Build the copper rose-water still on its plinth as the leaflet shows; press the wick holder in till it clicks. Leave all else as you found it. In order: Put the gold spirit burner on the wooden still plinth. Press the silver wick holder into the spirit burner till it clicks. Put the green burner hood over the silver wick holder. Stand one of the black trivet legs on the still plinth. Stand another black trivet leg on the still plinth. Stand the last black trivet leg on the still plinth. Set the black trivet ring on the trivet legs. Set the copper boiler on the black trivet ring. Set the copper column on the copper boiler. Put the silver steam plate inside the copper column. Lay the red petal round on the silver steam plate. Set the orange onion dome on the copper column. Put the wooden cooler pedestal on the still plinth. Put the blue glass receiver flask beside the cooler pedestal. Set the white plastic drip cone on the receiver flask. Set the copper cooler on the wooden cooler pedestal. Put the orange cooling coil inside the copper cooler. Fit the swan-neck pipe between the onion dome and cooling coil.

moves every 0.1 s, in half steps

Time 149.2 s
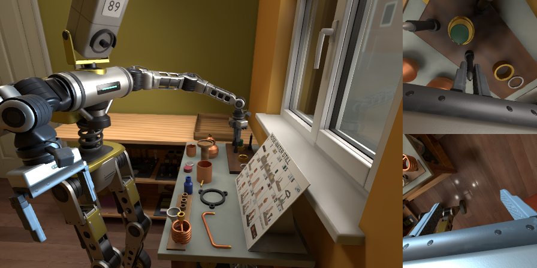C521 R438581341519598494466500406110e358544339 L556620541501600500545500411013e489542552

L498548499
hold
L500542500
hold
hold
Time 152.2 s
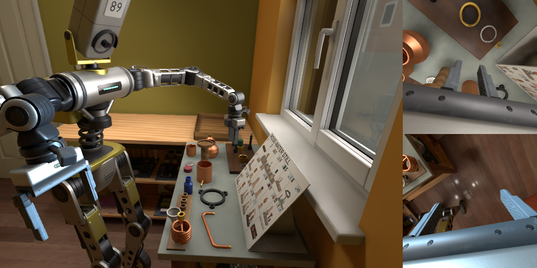C521 R439580341519598493466500406110e359544339 L544607501501600500542500409031e491533549

L469530405e527504452
L471530406499502502500
L471528406
L471530406
L471530406500502500500
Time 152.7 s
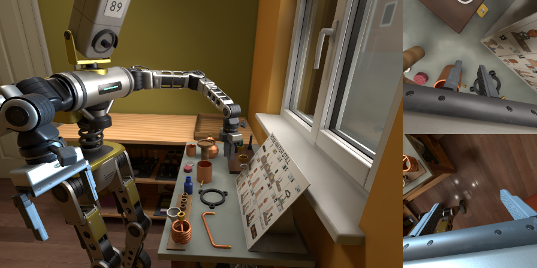C521 R439580341519598493466500406110e359543339 L536615475500600500541500409031e498537534

L471530406e518512424
L471528406e514514423
L471528406500502500500e507520425
L471532406e503526417
L473532407e496526419
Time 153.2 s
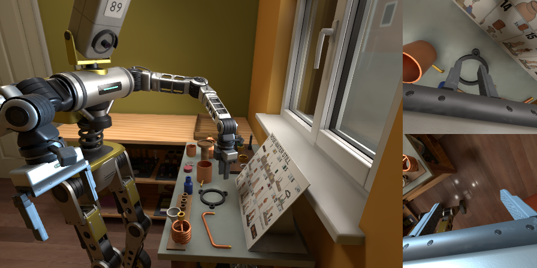C521 R439580341518598493466500406110e359544339 L528624449500600500540501408031e501542512

L471536409498502499500e492528416
L473540416
L480546437
L487544459
L495528481
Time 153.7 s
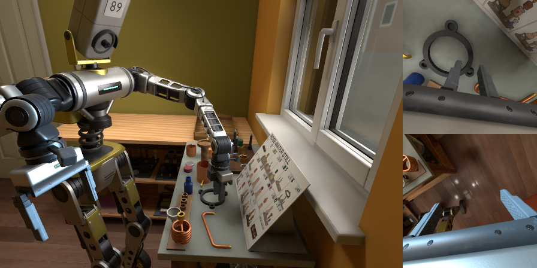C521 R439580341518598493466500406110e359544339 L523635431500600500539500408031e498551493

L499508494
L500500500
hold
L502502501
L500516503500502500500
L499532502
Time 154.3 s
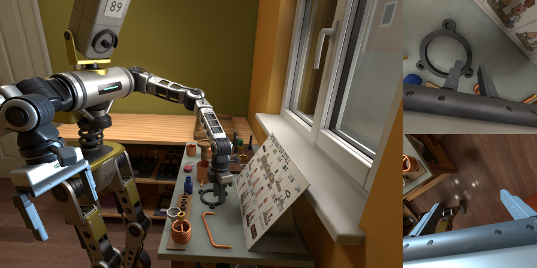C521 R439580341519598493466500406110e359544339 L523636431500600500539500408031e497552492

L497536500
L499528502
L500516500
hold
hold
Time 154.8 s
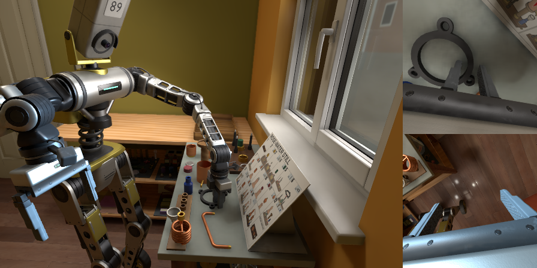C521 R439580341519598493466500406110e359544339 L523643431500600500538500408031e495556490

L500498500500500500469
hold
L502500501
hold
hold
hold
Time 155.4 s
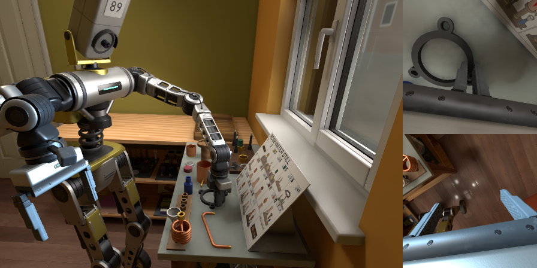C521 R439580341519598493466500406110e359544339 L523643431500600500538500408011e495556491

L502474501500502500500
L502444504500504500500
L505416509502506501500e521444525
L506402521502508501500e523436532
L514402537502510501500e519438552
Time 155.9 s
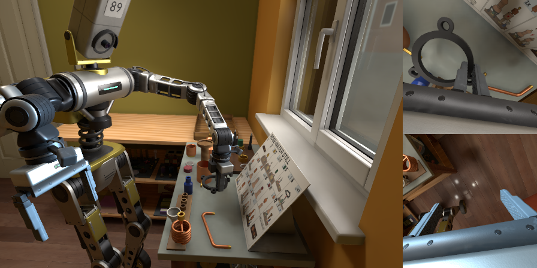C521 R439580341519598493466500406110e359544339 L524624435500600500533500406011e500546497

L520410555500512500500e516448565
L527428574500512500500e511458574
L533444586502510501500e506466575
L536464595502510501500e499474577
L537478600502510501500
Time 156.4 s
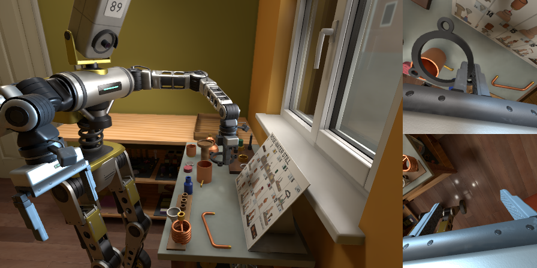C521 R439580341519598493466500406110e359544339 L532609457500600499523499403011e501535518

L537486600502510501500
L537492600503510500500
L538492601501512498500
Re500502500 L538490601500512500500e482492560
L538490601502510501500e481492552
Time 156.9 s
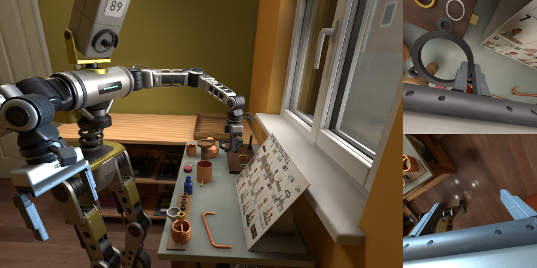C521 R439580341519598493466500406110e358543339 L542607485500600499513499401011e497534537

L538490601503510500500e482496544
L538492601503510500500e481498542
L538492601502510501500e484500536
L537492600500510500500e484502529
L537492600501510498500e488502524
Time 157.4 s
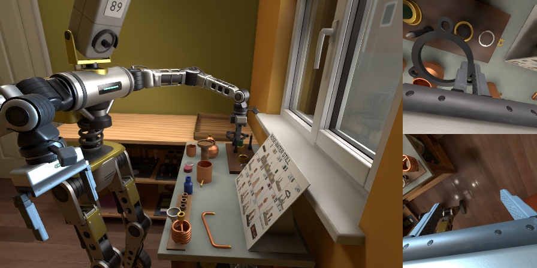C521 R439580341518598493466500406110e359544339 L552605513500600499503499400011e492534548

L538490601503510500500e490500515
L538492601503510500500e496504505
L536500597503510500500e500510497
L533508589501510498500e509512489
L523520563501508498500
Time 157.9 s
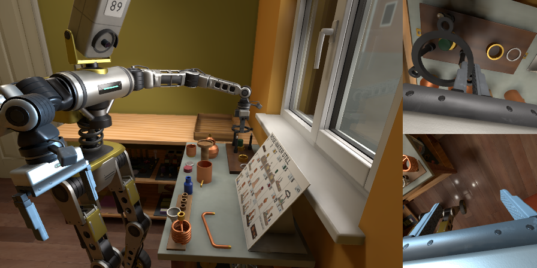C521 R439580341519598493466500406110e359543339 L562606539500600499494499400011e491536549

L514526537503504500500
L507516514503502500500
L502504504
hold
hold
L500502500
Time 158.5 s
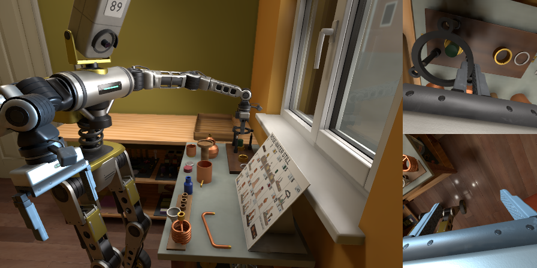C521 R439580341519598493466500406110e359544339 L563609542500600499492499400011e492538547

L500506500
L498510499
L498512499503500500500
L500514500
L500516500
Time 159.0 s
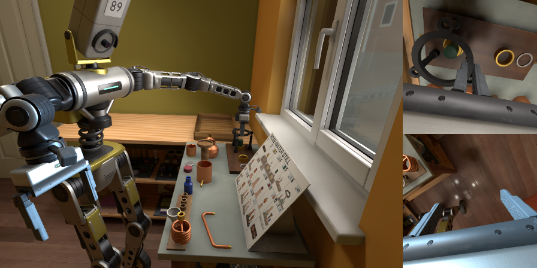C521 R439580341518598493466500406110e359544339 L563613542500600500492500400011e493540546

L500516500
L497514500
L497506500
hold
hold
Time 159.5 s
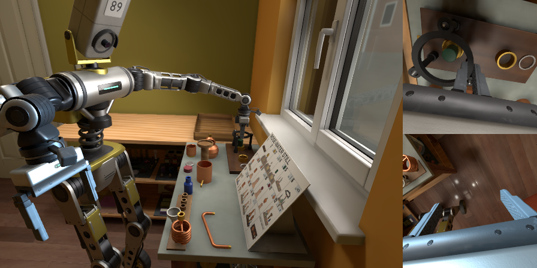C521 R439580341518598493466500406110e359544339 L563615542500600500492500400011e493542545

L498502499500500500519
hold
hold
hold
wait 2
L496468502500502497500
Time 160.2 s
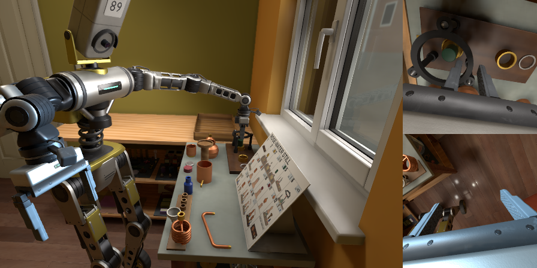C521 R439580341519598493466500406110e359544339 L563616542500600500492500400030e493542545

L489438507498506496500
L465440520498508493500
L442460530499510489540
L421484533497512487540
L409504529497512487536
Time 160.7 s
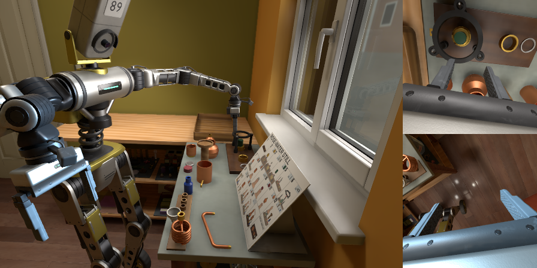C521 R439580341519598493466500406110e359544339 L551604548509600499484500401070e477535566

L404516509497514487500
L401520485497514487500
L404522465495514488500
L411524450495514488500
L432534454496512489500
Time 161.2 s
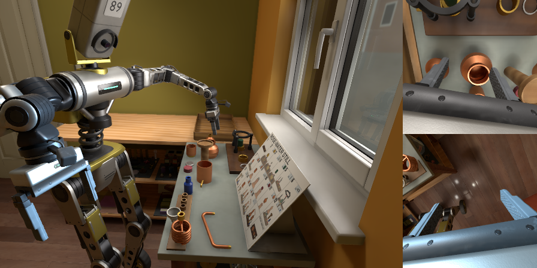C521 R439580341519598493466500406110e359544339 L525609543522597494472501404077e453535581

L454546467497508495500
L477536484497504497500
L492516494
hold
hold
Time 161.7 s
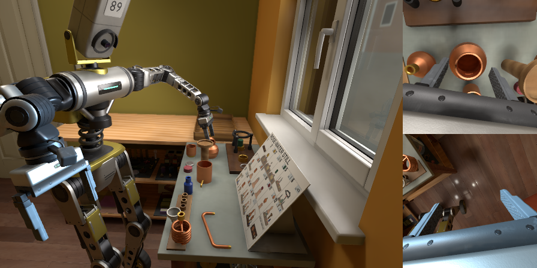C521 R439580341519598493466500406110e359544339 L519616539525596492469500405077e451535581

L502518501
L502534501
L500536500
L500526500
L499516502
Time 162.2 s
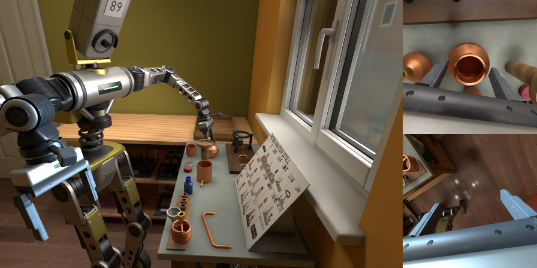C521 R439580341519598493466500406110e359544339 L519623539525597492469500405077e454535580

hold
hold
L501498498500502500460
L501498498500502500460
L500500500500500500460
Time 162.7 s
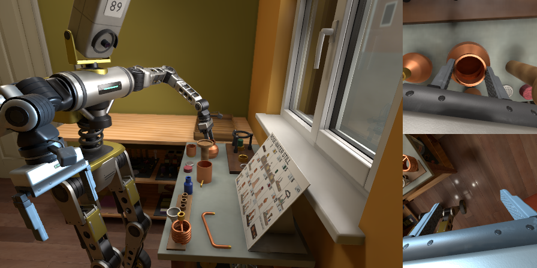C521 R439580341519598493466500406110e359544339 L519623539525597491468500405056e454535580

L500500500500500500490
L500500500500500500490
L500500500500500500490
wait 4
L500476500
L502448501
L507422501
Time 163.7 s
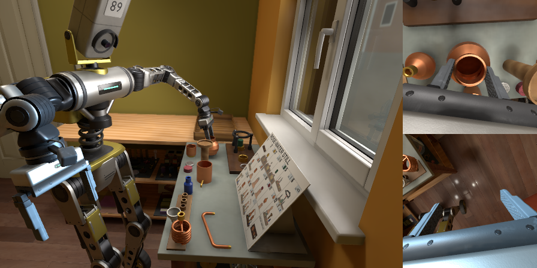C521 R439580341518598493466500406110e359544339 L519616539524597492468500405057e452535581

L510406503
L521400507
L532402508
L548412514
L564426519
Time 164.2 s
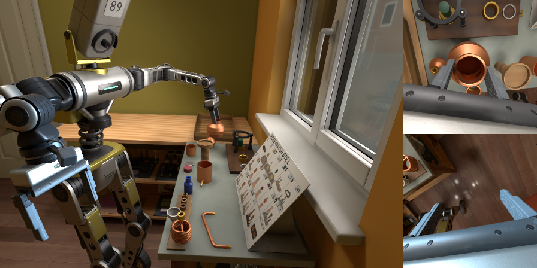C521 R439580341519598493466500406110e359544339 L528591542524597491468500405057e451534582

L581448525
L592470527
L597488530
L598498532
Re500502500 L594508531e571496452
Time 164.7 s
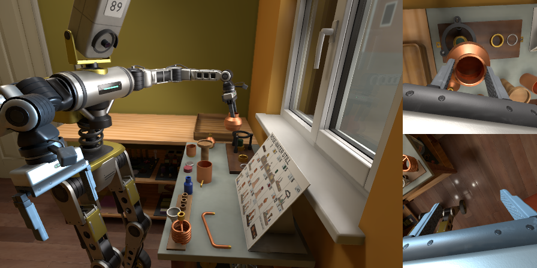C521 R439580341519598493466500406110e359544339 L553586550524597491468499405057e468534573

L585516526
L562524520
L532532511
L513520506
L503506503
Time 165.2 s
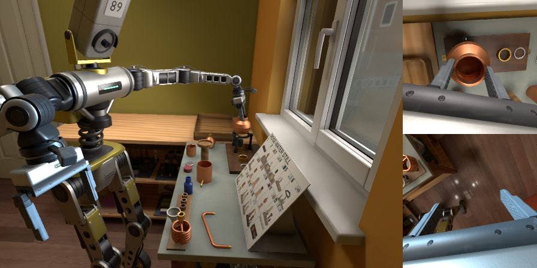C521 R439580341519598493466500406110e359544339 L565591554524597491468500405057e479535564

hold
hold
L498502499
L498506499500498500500
L497510500500488500500
L499512502500478500500
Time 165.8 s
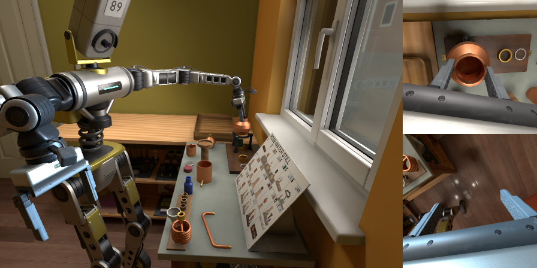C521 R439580341518598493466500406110e359544339 L565593554525597492472500404057e479535564

L499514502500474500500
L500516500500474500500
L500516500500474500500
L500516500500476500500
L499514502500476500500
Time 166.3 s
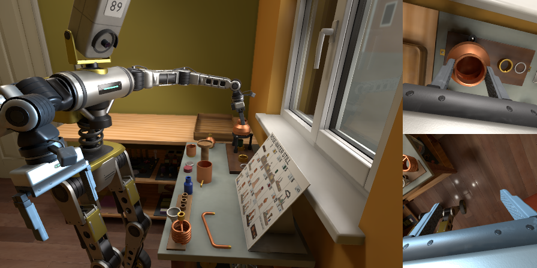C521 R439580341518598493466500406110e359544339 L565598554526597499496500400057e479536564

L499512502500476500500
L500506500500484500500
hold
hold
L500502500500500500521
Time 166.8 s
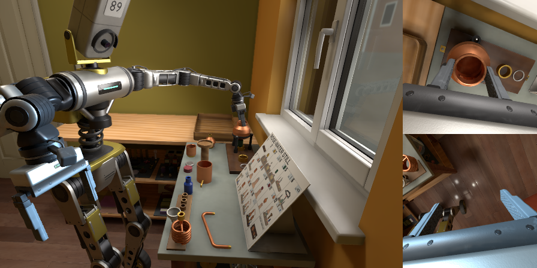C521 R439580341519598493466500406110e359544339 L565599554526597502508500400057e480537564

hold
hold
hold
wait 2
L497468500
L491438498500502500500
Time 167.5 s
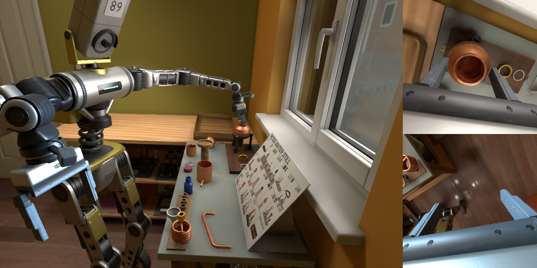C521 R439580341518598493466500406110e359544339 L565597554526597502508500400078e479536564

L464432494500504500500
L435450488500504500500
L415484484500504500500
L406516482500504500500
L404538481500504500500
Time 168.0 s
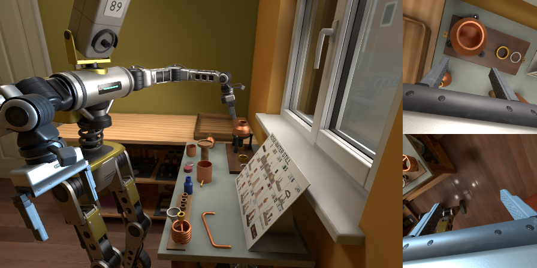C521 R439580341519598493466500406110e359544339 L547588550527596501504500400078e465534575

L404548481499504502500
L407552481499504502500
L409552482499506502500
Re500498500 L409552482499506502500e444502518
L409552482500504503500e448502516
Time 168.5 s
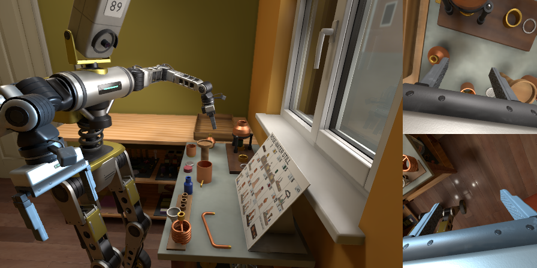C521 R439580341519598493466500406110e359544339 L522602545526596500499500400078e447534583

L412552482500504500500e453496513
L412554482500506500500e456492510
L413556483499506502500e462494508
L419558485499504502500e473496504
L441558487e493496502
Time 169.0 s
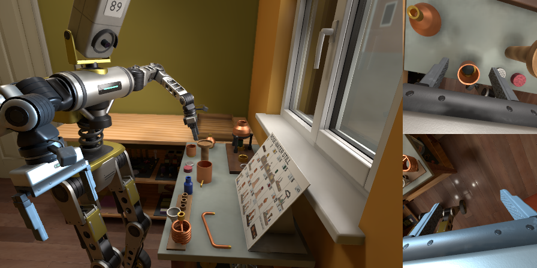C521 R439580341519598493466500406110e358543339 L498617540526597499495500400078e436532585

L462552492500502500500e508502499
L483532496
hold
hold
hold
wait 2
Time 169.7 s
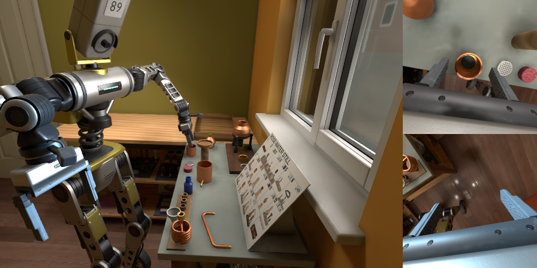C521 R439580341519598493466500406110e359543339 L493624539526597499494500400078e438532585

L502500501
hold
L502500501
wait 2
L497518500
L497536500
L498538499
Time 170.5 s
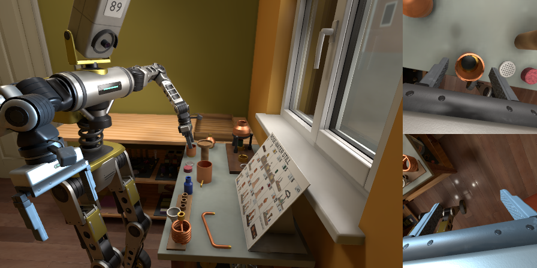C521 R439580341519598493466500406110e359543339 L493628539526596499494500400078e440533584

L500530500
L498516499
hold
L500500500
L502500501499502502460
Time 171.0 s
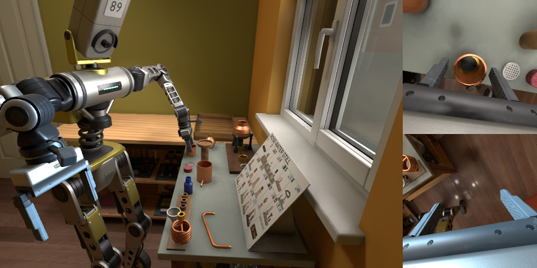C521 R439580341519598493466500406110e359543339 L493632539526597499494500400078e443534584

L500500500499500502460
L500500500500500500460
hold
hold
L500500500500500500460
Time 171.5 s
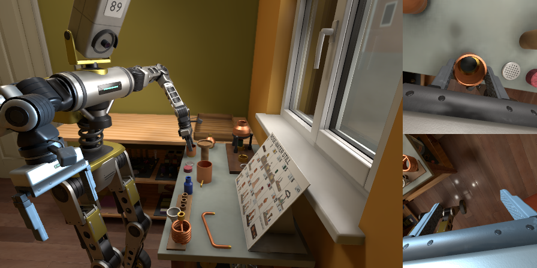C521 R439580341519598493466500406110e359543339 L493632539526597498494500400056e443534584

L500500500500500500490
L500500500500500500490
L500500500500500500490
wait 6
L498500499
hold
hold
L507478504500502500500
L518454510500504500500
L538438521500510500500
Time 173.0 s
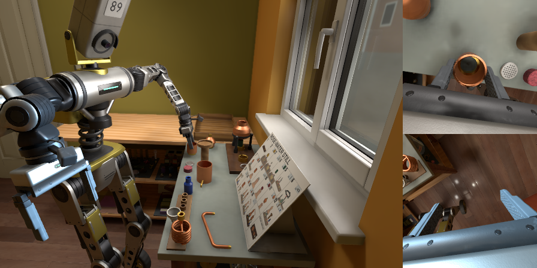C521 R439580341518598493466500406110e359543339 L494627540525597498492500400056e440533584

L553432530500514500500
L565432538500516500500
L571434540500516500500e496504502
L575436538501516498500e513512497
L577438535501516498500
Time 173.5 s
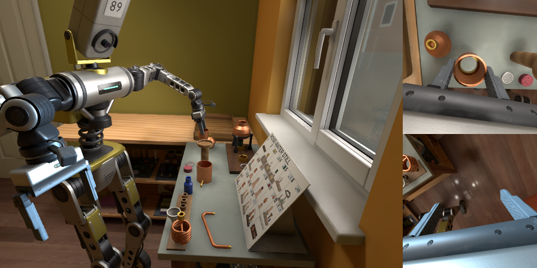C521 R439580341519598493466500406110e359543339 L512609550525597494478500402056e438532585

L578438531500516500500
L579436524500516500500
L580436516501516498500
L582436511501516498500
L584436505501516498500
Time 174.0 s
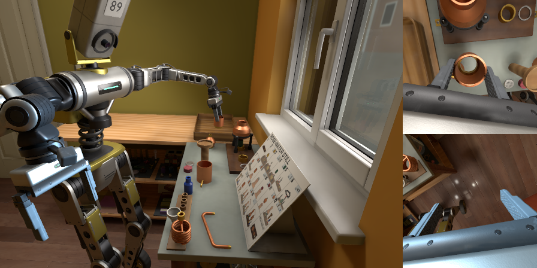C521 R439580341519598493466500406110e358543339 L534592556523597491463500407056e452534581

L584438499501516498500
L584440492501516498500
L584446489500516500500
L587462489500516500500
L583484491501514498500
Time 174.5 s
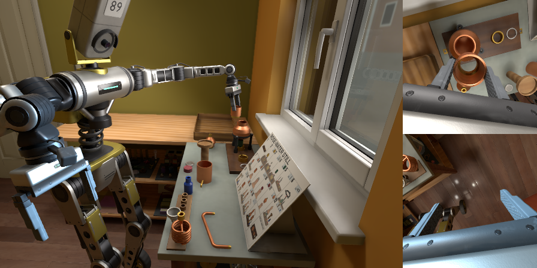C521 R439580341519598493466500406110e358543339 L557578554521597486449499414056e474532569

L555514493501508498500e548496454
L524534499501504498500e517504480
L505528504e503504497
hold
hold
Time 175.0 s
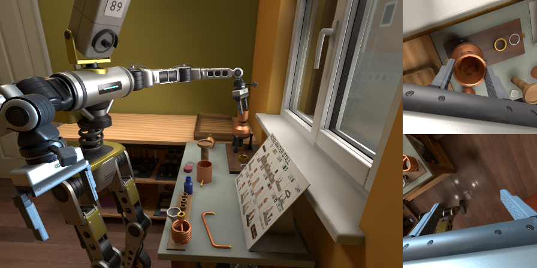C521 R439580341519598493466500406110e358543339 L565582553521597486445500417056e481533563

hold
L500502500
L500506500
L500512500
L500514500
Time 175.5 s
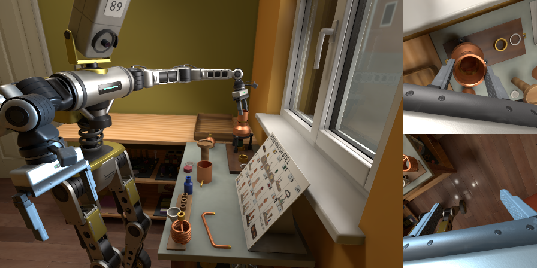C521 R439580341519598493466500406110e358543339 L565584553521597486445500416056e481533563

L499516502
L499518502
L500520500
L500520500
L500520500
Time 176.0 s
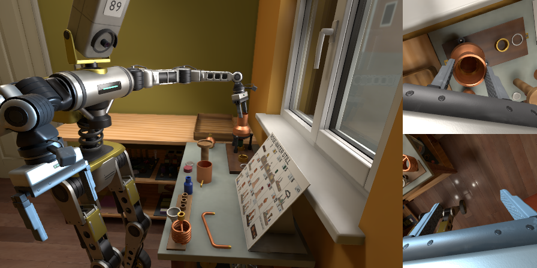C521 R438580341519598493466500406110e358543339 L565588553522597486445500416056e481534563

L500526500
L499528502
hold
hold
L500514500
L500504500502500501521
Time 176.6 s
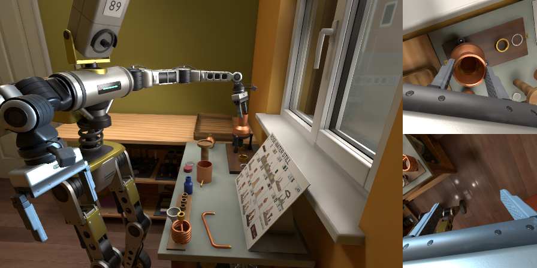C521 R438581341519598493466500406110e358543339 L565588553522597486445500416061e481535563

L500502500
L500498500
hold
L500498500
hold
hold
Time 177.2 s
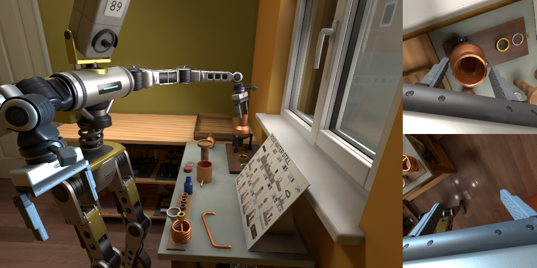C521 R439580341519598493466500406110e358543339 L565588554522597486445500416077e481534563

L496466502500502500500
L486440504
L453452516500506500500
L419482529500510500491
L404510535499510502500
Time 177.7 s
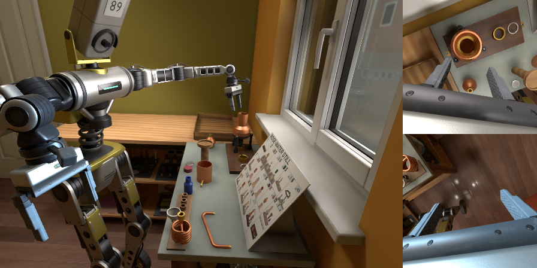C521 R439580341519598493466500406110e358543339 L552579558521597485441501420068e472533571

L402530534500510503500
L404542532500510503500
L403546529499510502500
Re500498500 L406548523500510500500e409504532
L406550513502512501500
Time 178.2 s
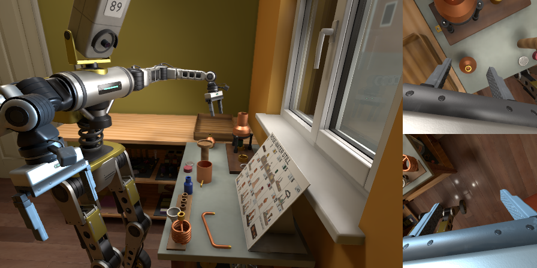C521 R439580341518598493466500406110e358543339 L526591565519597484433501425068e446533583

L409554497500512503500
L412558484499510502500
L420560465499510502500
L430558447502510501500
L444556430502510501500e489500501
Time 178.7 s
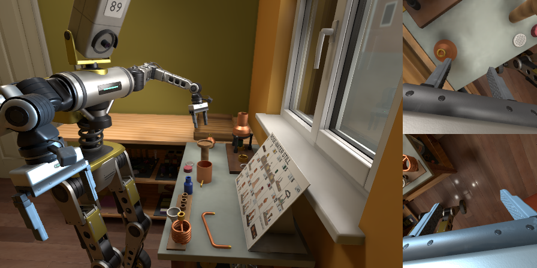C521 R439580341519598493466500406110e358543339 L504606556516597483426501432068e430531585

L454554421499510502500e508504499
L466548412499510502500e526506500
L470546408502510501500
L475546407500512500500
L475548407500512500500
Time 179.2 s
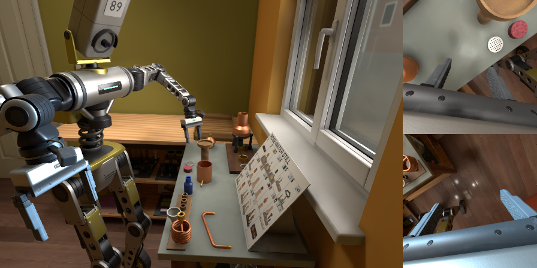C521 R439580341519598493466500406110e358543339 L496620531514597482420500440068e439533584

L476550410500510500500
L476554416500508500500
L482556436500508500500
L489550457499506502500
L495530481
